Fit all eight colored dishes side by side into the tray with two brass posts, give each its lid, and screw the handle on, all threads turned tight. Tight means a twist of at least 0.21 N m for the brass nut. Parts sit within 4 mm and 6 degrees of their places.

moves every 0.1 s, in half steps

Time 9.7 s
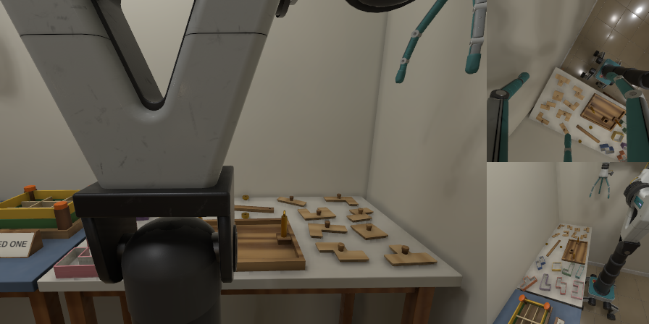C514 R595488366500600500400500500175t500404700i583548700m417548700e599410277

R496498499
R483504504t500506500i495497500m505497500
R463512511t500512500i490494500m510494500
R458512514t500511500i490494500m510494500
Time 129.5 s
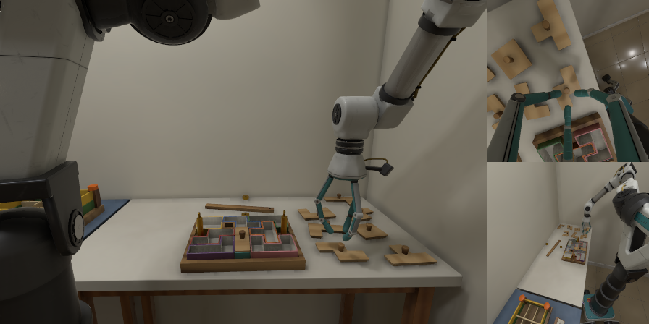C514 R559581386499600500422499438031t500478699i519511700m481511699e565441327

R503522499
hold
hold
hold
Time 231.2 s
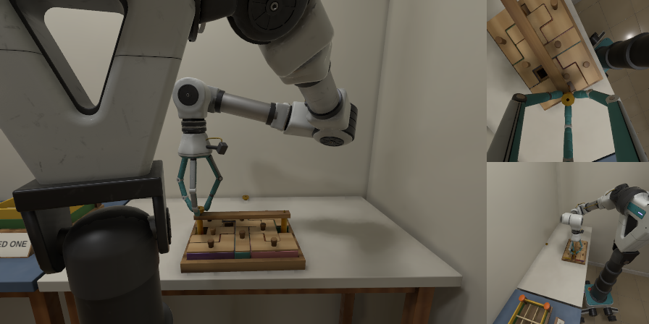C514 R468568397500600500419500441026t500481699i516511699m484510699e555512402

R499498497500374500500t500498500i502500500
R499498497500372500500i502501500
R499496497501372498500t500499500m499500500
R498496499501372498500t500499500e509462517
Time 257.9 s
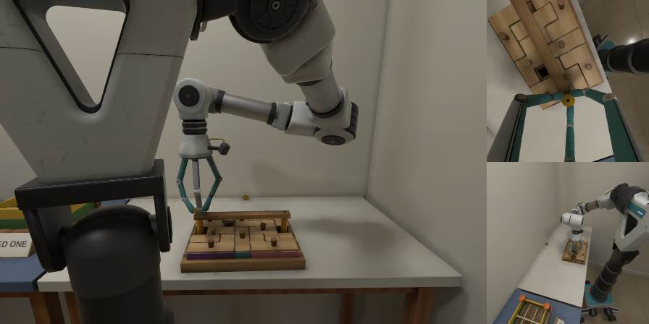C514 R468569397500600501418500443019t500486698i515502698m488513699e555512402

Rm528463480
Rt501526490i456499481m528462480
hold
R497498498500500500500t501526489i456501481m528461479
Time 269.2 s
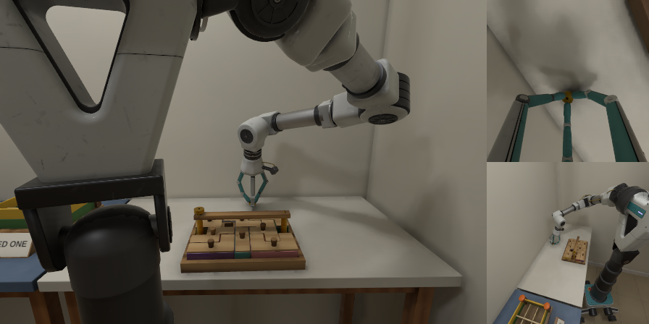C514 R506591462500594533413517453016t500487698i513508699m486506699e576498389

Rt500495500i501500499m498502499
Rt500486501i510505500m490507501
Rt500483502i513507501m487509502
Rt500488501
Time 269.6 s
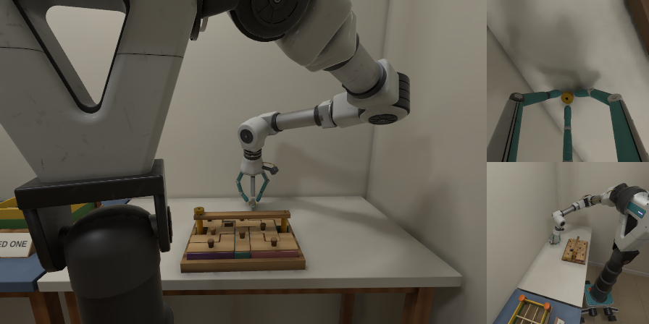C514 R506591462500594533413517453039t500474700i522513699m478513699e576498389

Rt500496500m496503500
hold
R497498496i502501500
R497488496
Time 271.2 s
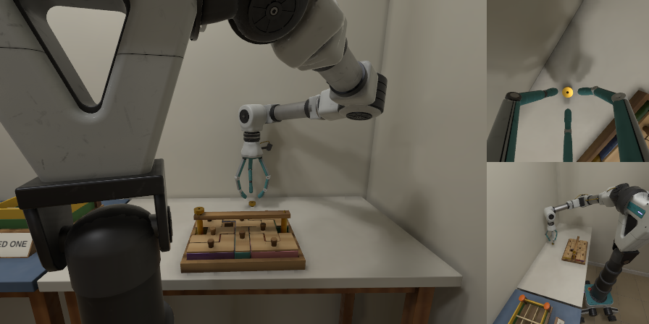C514 R505584463500600503507503400048t500469700i526515699m474515699e568497399

R499508497
R499502497500498500500
hold
hold
hold
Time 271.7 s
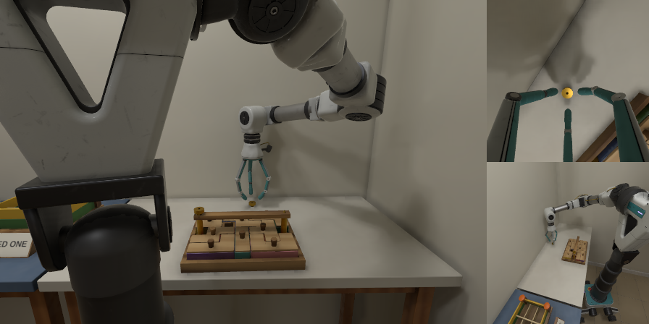C514 R506585463500600502510502400048t500469700i526515699m474515699e568497399

R499516502t500505500i496497500m504497500
R500534504
R499542502t500505500i496497500m504498500
R500536500t500505500i496498500m504498500
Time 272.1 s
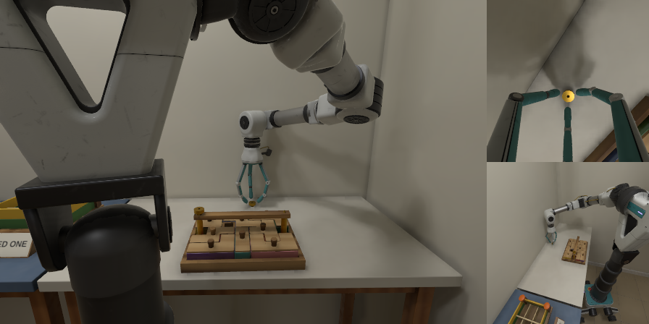C514 R506590464500600502510502400038t500475700i522512699m478513699e567499399

R499520497501500498500t500505500i496498500m504498500
Rt500505500i496498500m504498500
Rt500505500i496498500m504498500
Rt500505500i496498500m504498500
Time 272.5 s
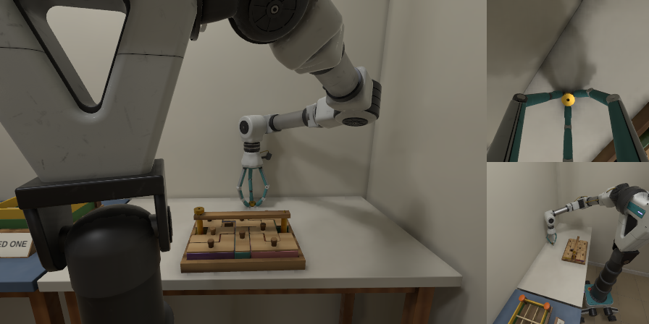C514 R506593464500600502510502400026t500482700i517510699m483510699e566500399

Rt500505500i496498500m504498500
Rt500503499i497498499m503498499
Rt500507497i490494496m510494496
Rt500512495i484491493m516490493
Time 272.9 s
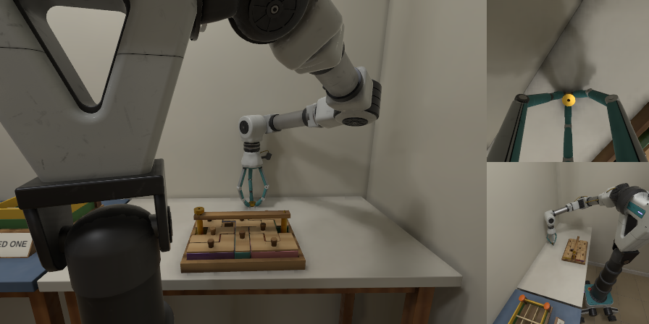C514 R506593464500600502510502400023t500484699i516509699m484510699e566500399

Rt500513495i483490493m517489493
Ri483491494
hold
R497494496m517489493
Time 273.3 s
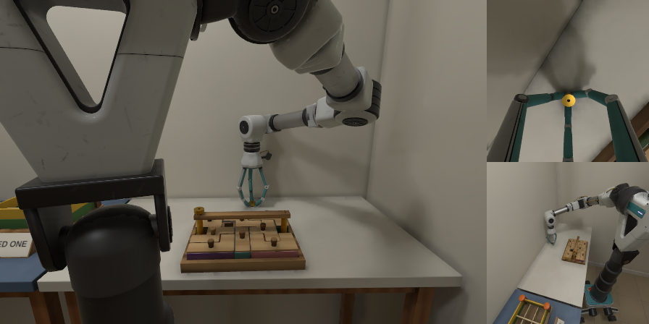C514 R506593464500600502510502400021t500485698i515508699m484510699e566500399

R498476495500496500500i483492494
R502456488500486500500
R509442468500452500500
R514440446498416499500
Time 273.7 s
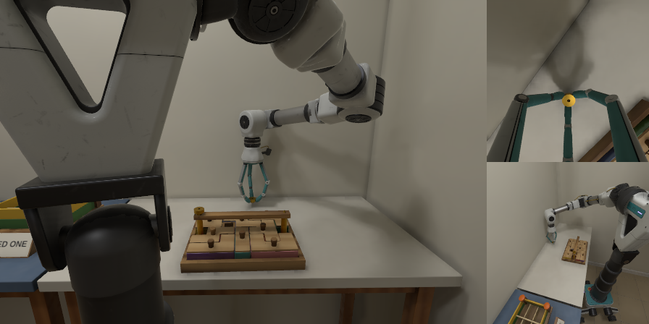C514 R506587462500600502520502402021t500485698i515509699m484509699e569497398

R518444432499392497500
R519448426499386497500
R519454426499384497500
R519458426497384498500
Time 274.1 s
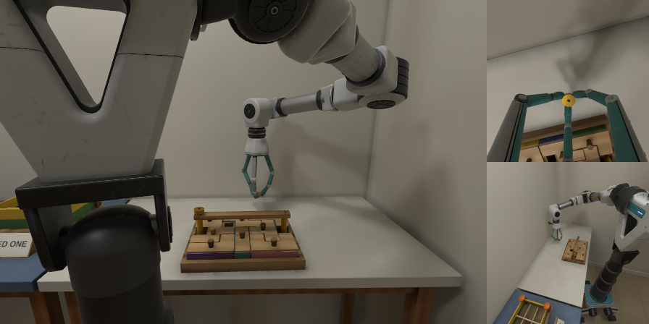C514 R510578449500600503578501437021t500485698i515509699m484509699e577489392

R519460426497382498500
R518462427497382498500
R519464426498384499500
R518466427498384499500
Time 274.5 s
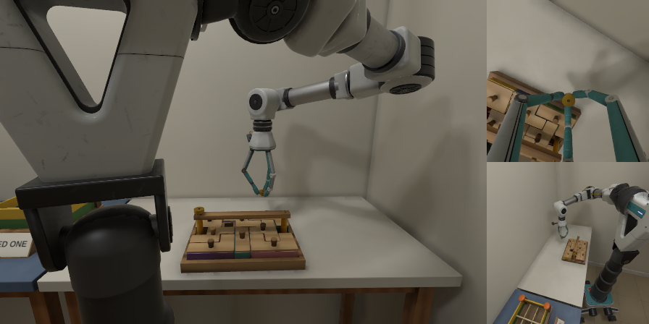C514 R514571436500600502600500506021t500485698i515509699m484509699e584481385

R518468427498384499500
R518470427498382499500
R518472427498382499500
R519472426498384499500
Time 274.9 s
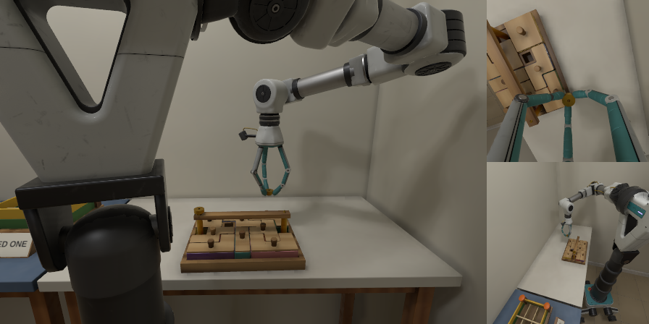C514 R517567425500600501577499564021t500485698i515509699m484509699e590472377

R519474426498384499500t500511497i483492494m518490493
R518476427498384499500
R520480428498382499500
R518486427498384499500e517446445
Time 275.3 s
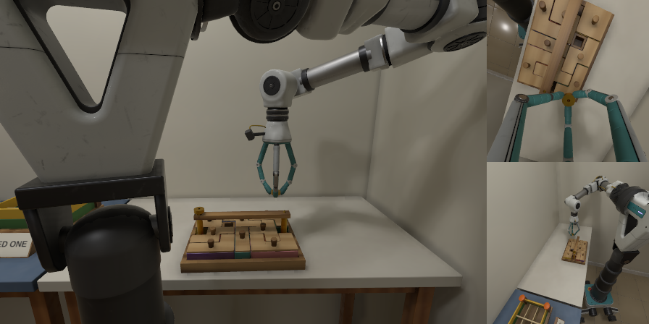C514 R521563412500600501514499599021t500485699i515509699m484510699e594462368

R519494430498390499500
R515504437498400499500
R511518456498428499500
R505524475498458499500
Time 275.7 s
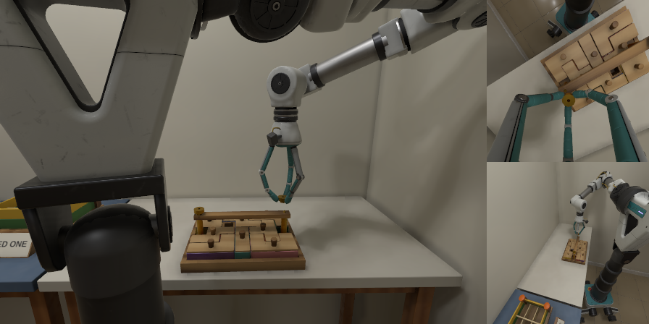C514 R524563400500600500446500584021t500485699i515509699m484510699e595455361

R500520488
Ri482493494m518489493
hold
R499498497500500500500
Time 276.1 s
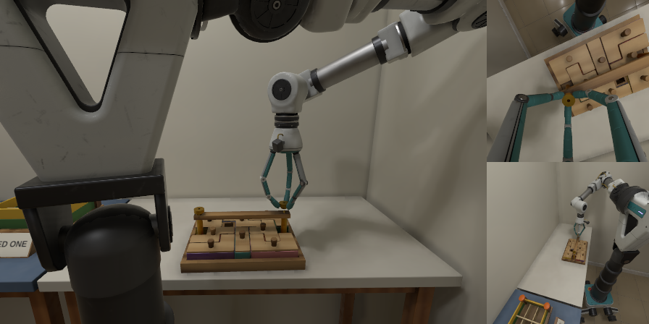C514 R525566398500600500440500580021t500485699i514509699m484509699e595455362

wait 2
R497496498
hold
R497500496
R499502493
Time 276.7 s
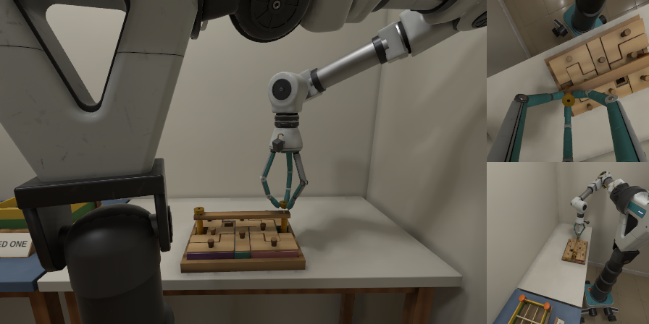C514 R525566399500600500440500580021t500485699i514509699m484509699e595455362

R499504493
R498504495
R497506496i483492494m519491493
R498506499
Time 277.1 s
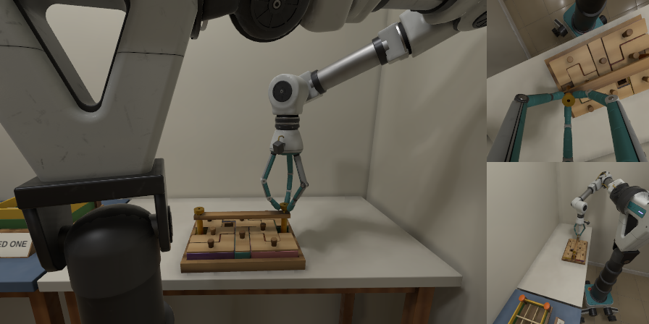C514 R525567398500600500440500580021t500485699i515509699m484509699e595455362

R498504499
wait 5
R497500498
hold
hold
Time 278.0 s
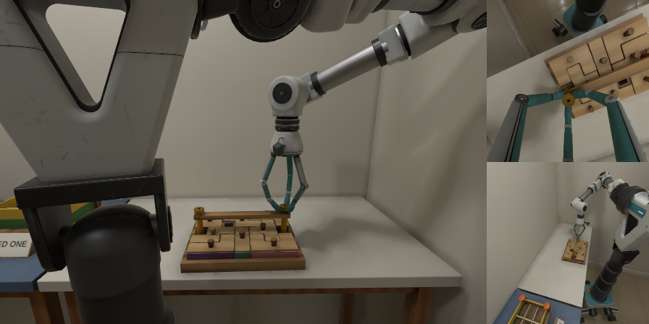C514 R525568398500600500440500580021t500485699i515509699m484510699e595456362

R497500498500546500500t500512496i480492493m522487491
R495500497500590500500t500513496i479492492
R494500499500622500500m522487490
R494500499500630500500m521487491
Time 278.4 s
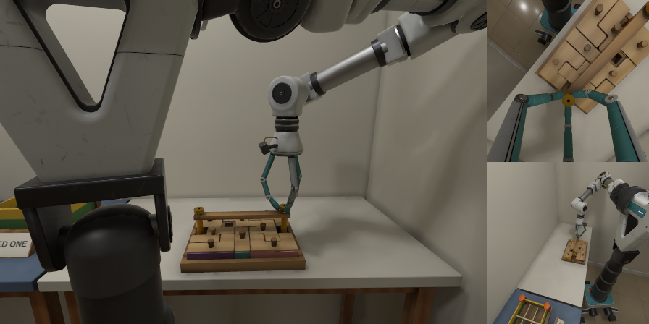C514 R525568398500600500489500599021t500485699i514508699m484510699e595456362

R496500500500632500500
R496498500500632500500
R496498500500632500500
R496500500500630500500
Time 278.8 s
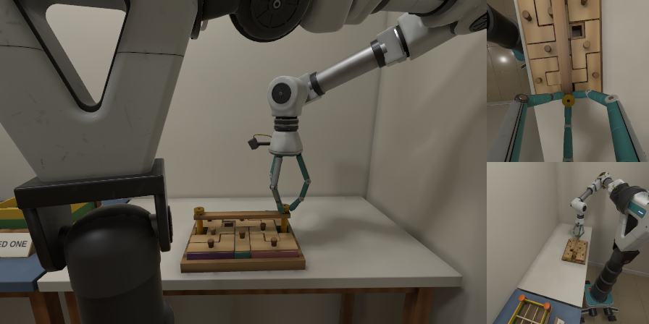C514 R524568398500600499565500576021t500485699i514509699m484510699e595456363

R497500501500630500500
R497500501500630500500e503502490
R497498501501632498500
R498500499501632498500
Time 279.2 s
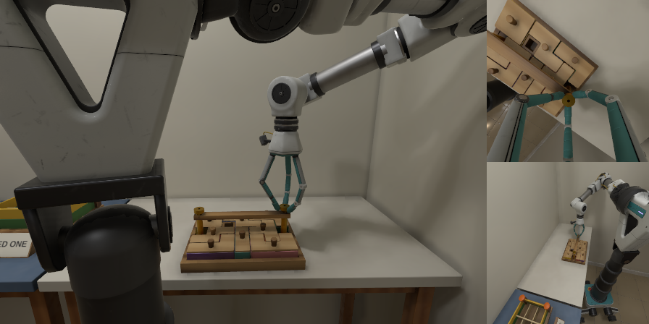C514 R524568399500600500600500504021t500485699i514509699m484510699e595457362

R498500499501630498500
R500500500500630500500
R500498500500630500500
R501498498500632500500
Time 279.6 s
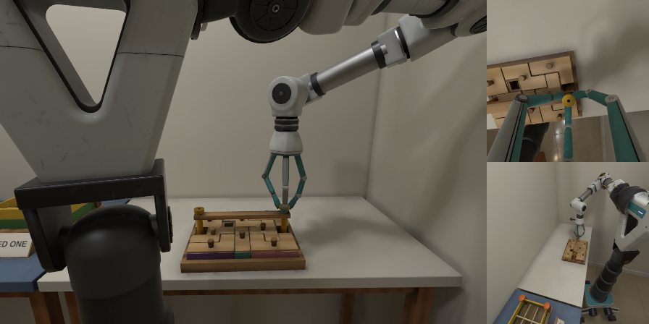C514 R525568399500600500572500431021t500485699i514509699m484510699e595457362

R499500497500632500500
R499500497500630500500
R499500497500630500500
R499498497498630499500
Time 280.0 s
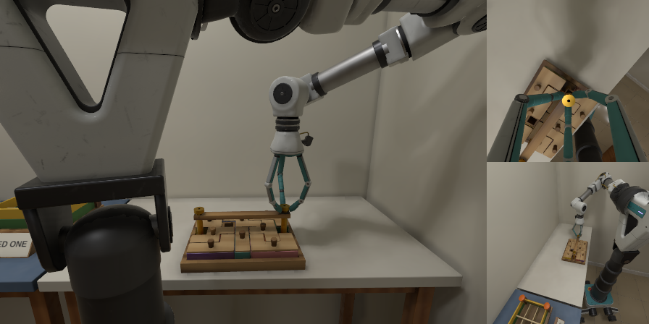C514 R525568399499600500509500400021t500485699i515509699m484510699e595457362

R498498495498632499500e503500490
R498500495498632499500
R498500495501630498500
R497500496501630498500t499512496i479493492m522486490
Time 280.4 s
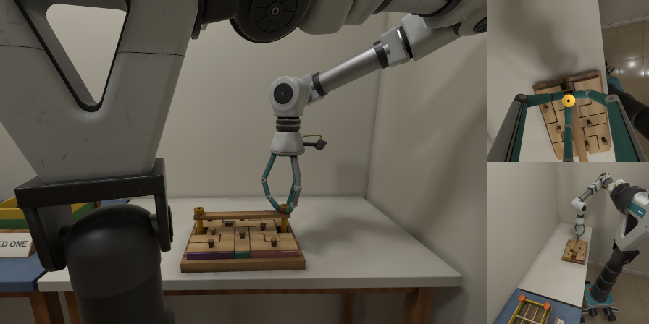C514 R525568399500600500426500432021t500485699i514509699m484510699e596457361

R496498495500630500500
R496498495500632500500
R496498495500632500500
R496500495498624499500
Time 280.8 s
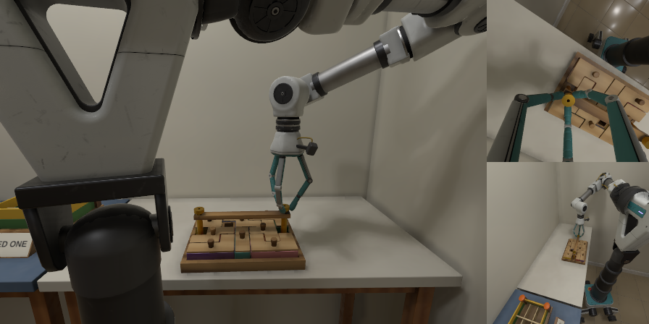C514 R525568398500600500400500507021t500485699i514509698m484509699e596457361

R497500496500586500500
R497498498500542500500
hold
hold
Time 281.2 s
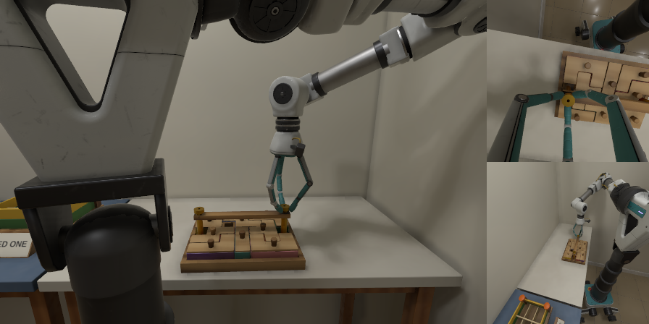C514 R525568398500600500406500535021t500485699i514509698m484509699e596457361

hold
R497500498500494500500t500506498i490497497m512494496
R497500498500480500500t500501500i499500500m500500501
R498500499500442500500t500499500i501500500m499500500
R498498499500404500500t500499500i501501500m499501500e502498492
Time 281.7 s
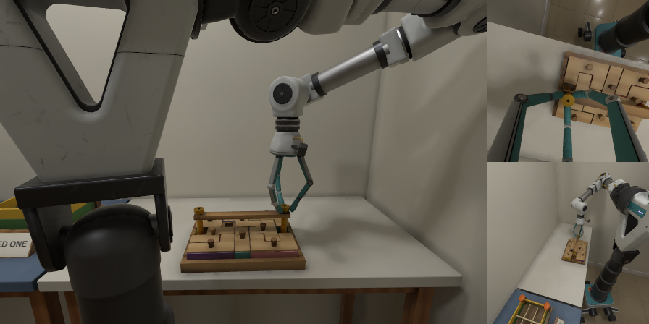C514 R525568398500600500402500522024t500483699i515509699m482509700e596457361

R498498499500378500500t500499500i502501500m499501499
R497498498500370500500t500498500i502501500m499502500
R497498498500368500500
R497496498500368500500t500498500
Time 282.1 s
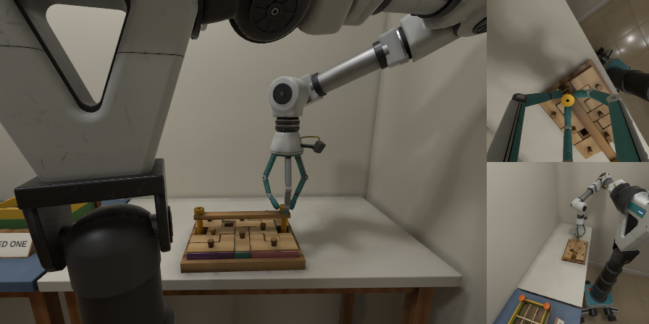C514 R525568398500600500410500456028t500481699i517511699m481511699e596458361

R498496499500368500500
R498496499500368500500t500499500i501500500
R498498499500368500500t500498500
R497498498502368501500i502501500
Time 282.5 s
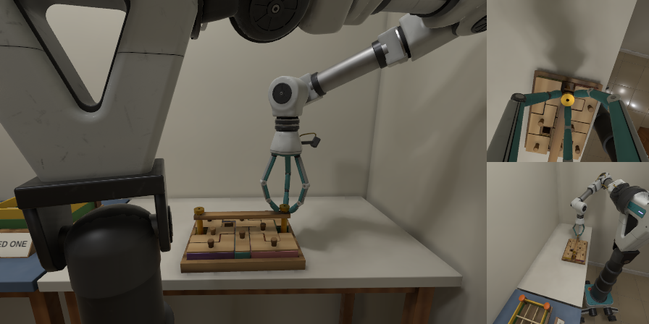C514 R525568399500600499482499402030t500478699i518511699m481511699e595457362

R497498498502368501500e504494489
R497498496500368500500
R499498497500368500500
R499498497500368500500
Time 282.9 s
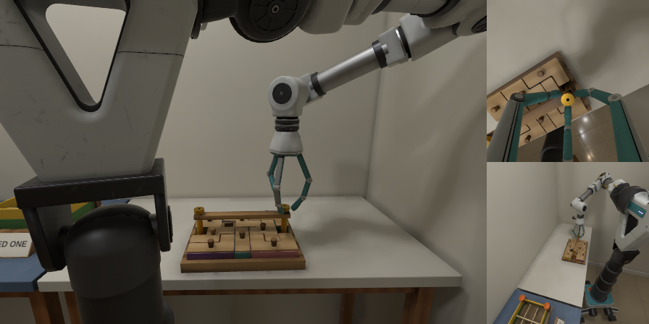C514 R525568398500600500560500420032t500478699i520512699m481511699e596457362

R498498499500368500500
R497498498500368500500
R497498498500368500500
R497498498499368502500
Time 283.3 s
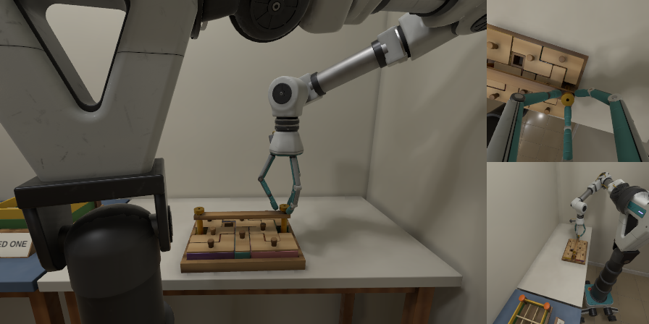C514 R525568399500600500599500489032t500478699i520512699m481511699e595457362

R497498496499368502500
R499498497500368500500e502496492
R499498497502368501500
R497496498502368501500
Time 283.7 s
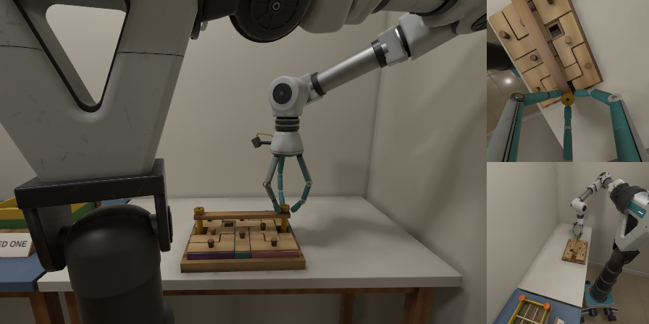C514 R525568399500600500582500558032t500478699i520512699m481511699e595456362

R497496496500368500500
R497498498500368500500
R498498499500366500500
R498498499500368500500
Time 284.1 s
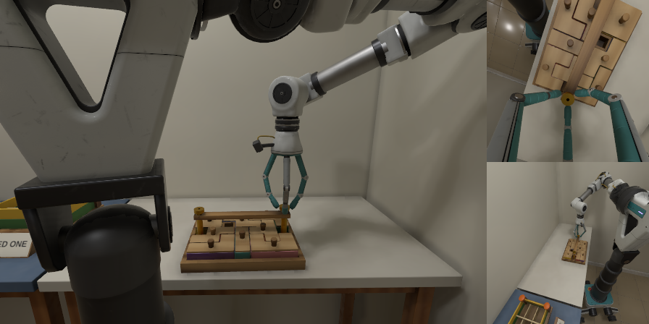C514 R525568399500600500502500600032t500478699i520512699m481511699e595456362

R497498496500368500500
R497498496500376500500
R497498496500412500500
hold
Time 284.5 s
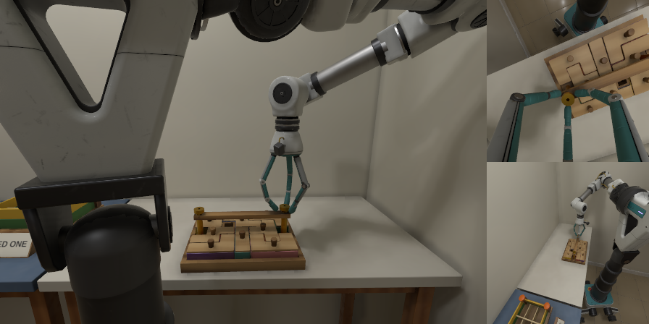C514 R525568399500600500434500575032t500478699i520512699m481511699e595455363

hold
hold
hold
R498498499500506500500t500504500i497498500m504498500
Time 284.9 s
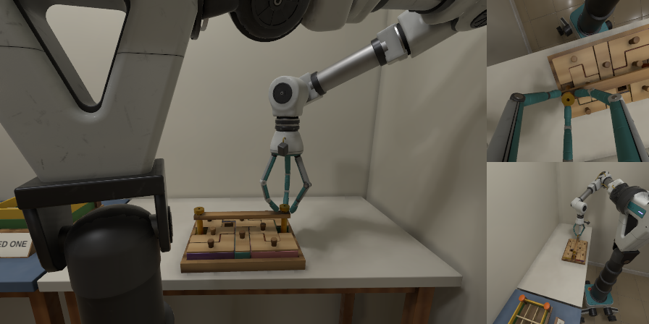C514 R525568398500600500430500572032t500478699i520511699m481511699e595455363

R497498498500514500500
R497498498500520500500t500504500i497498500m504498500e502502492
R497498496500530500500t500504500i497498500m504498500
R497498498500562500500t500499500m499500500
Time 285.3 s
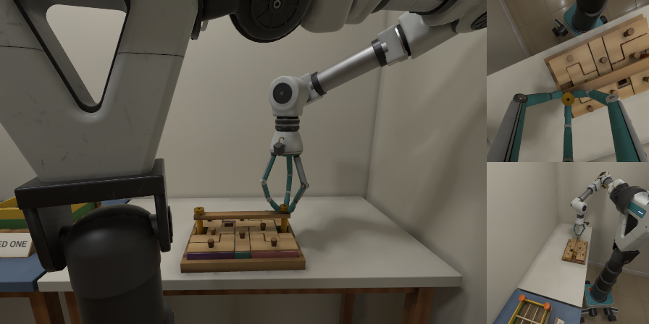C514 R525568399500600500442500581024t500482700i517509699m484509700e595456362

R497498496500596500500t500501500i499500500m502499500
R497498498500620500500t500508497i491496497m509494496
R498498499501628498500t500513496i485492495m517490494
R499498497501630498500t500513496i483491494m516488493
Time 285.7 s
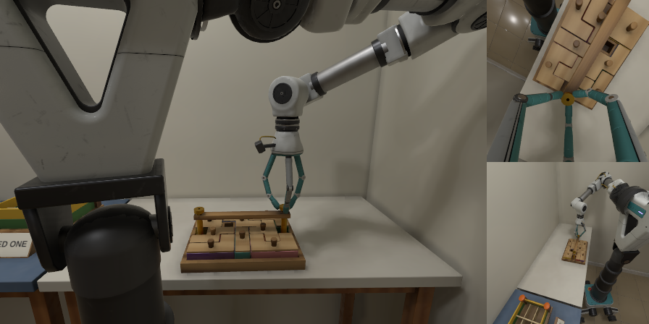C514 R525568399500600500501500600022t500483699i516508699m486510699e595456362

R497498496500630500500t500511497i486493495m512489495
R497498496500630500500
R497498496500630500500
R497498496500630500500
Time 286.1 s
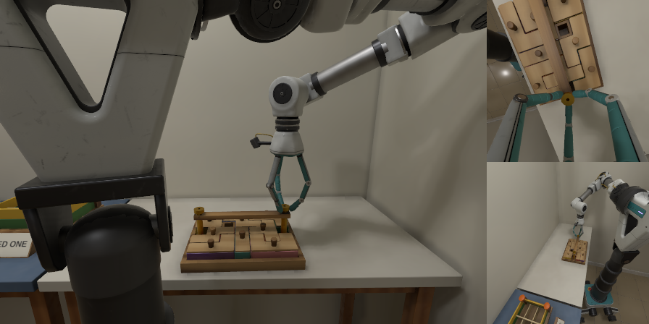C514 R525568399500600500573500568021t500483699i516508699m487510699e595456362

R497498498500632500500
R497498498500632500500e503502490
R498498499500632500500
R498498499500630500500
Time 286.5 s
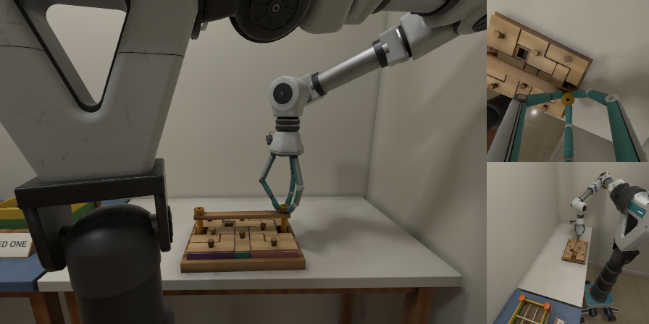C514 R525568399499600500599501483021t500483699i515508699m486510699e596457361

R499498497499630497500
R497498498499630497500
R497498498498630499500
R498498499500630500500m511488495
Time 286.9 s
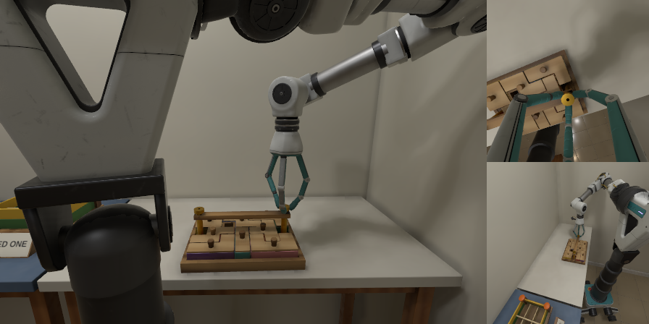C514 R525568399500600499556500417021t500483699i515508699m486510699e595457362

R499498497500632500500
R497498496501632498500
R497498498501630498500
R498498499500630500500
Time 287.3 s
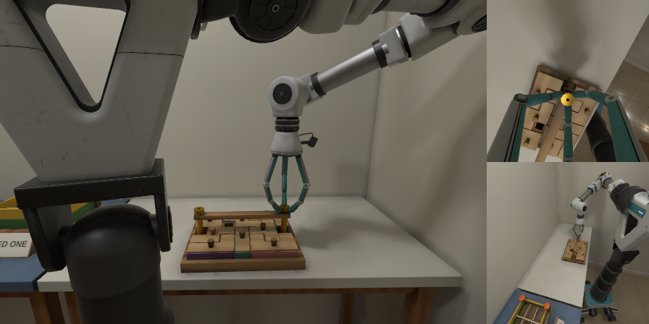C514 R525568399500600500478500402021t500483699i515509699m486509699e596457362

R498498499500630500500e504502489
R498498499498632499500
R498498499498630499500
R498498499500630500500i486491494m513488494
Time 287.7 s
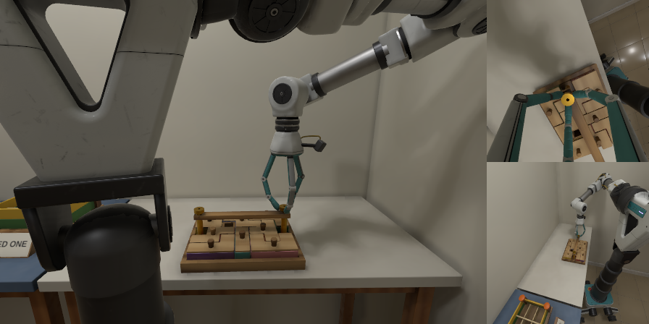C514 R525568399500600499414499449022t500483699i515509699m486509699e596458361

R498498499501630498500i487492495m512488495
R499498497501632498500i486491494m513488494
R499498497500624500500t500513496i484490494m515486494
R499498497500586500500t500515495i482489493m517485492
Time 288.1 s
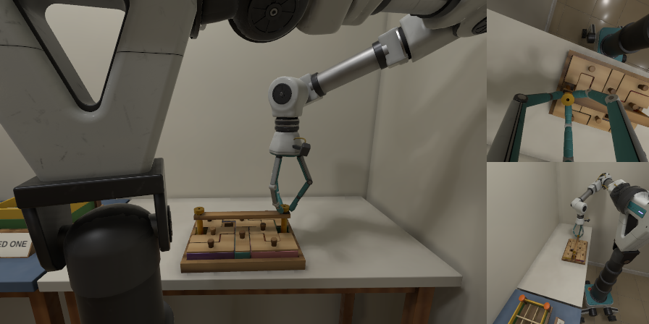C514 R525568399500600500403500525021t500483699i515508699m486509699e596458361

Rt500516495i481488493m518485492
hold
R499498497500502500500m517484492
hold
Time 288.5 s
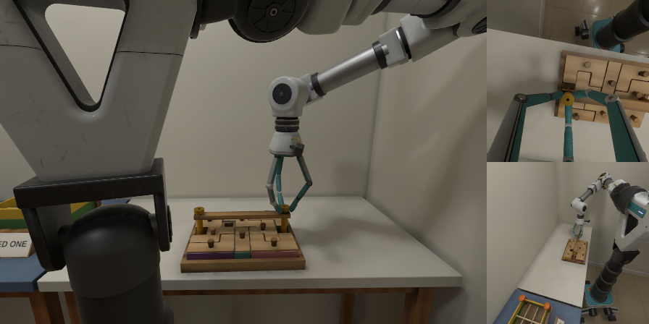C514 R525568399500600500406500535021t500483699i515508699m486509699e596458361

Rt500512496i486491494m513488494
R499498497500494500500t500504499i495497499m505496499
R499498497500480500500t500499500i501500500m499500500
R499498497500444500500t500499500i501500500m499500500
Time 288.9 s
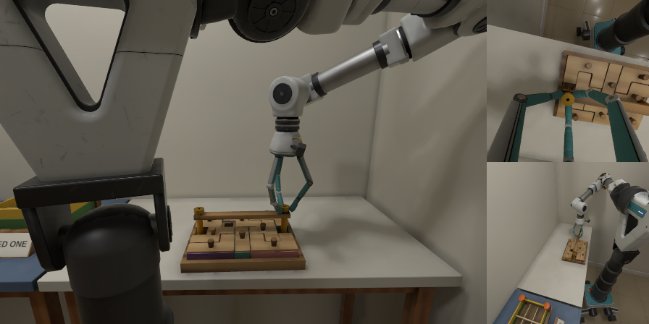C514 R525568399500600500404500528024t500482699i517509699m485510700e596458361

R498498499500404500500t500498500i501500500m499501500
R497498498500378500500t500498500i501501500m499501500
R497498498500370500500t500497500i502501500m498502500
R497496496500368500500t500498500e502500492
